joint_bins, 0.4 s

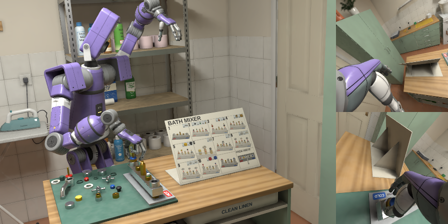R joints 23 32 -15 121 30 -83 12, 427 -183 108, 0 0 -100, 95 31 0, 41, tips 14 17 125, 24 73 125, 7 73 126, -10 40 66. L joints 16 133 35 95 126 -83 28, 348 279 617, 0 0 -100, -100 0 0, 96, tips 15 12 123, 21 -106 124, 4 -106 125, -13 -107 122. Torso joints 525. Base. Camera 1455 -1400 704, -55 80 -24, 83 55 -7

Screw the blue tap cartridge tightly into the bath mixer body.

113 145 148 130 148 138 119 100 127 128 128 128 128 128 128 128 128 128 128 128 129 128 128 128 128 128 128 255 128 128 128 128 128 128 128 128 128 128 128 128 128 128 128 128
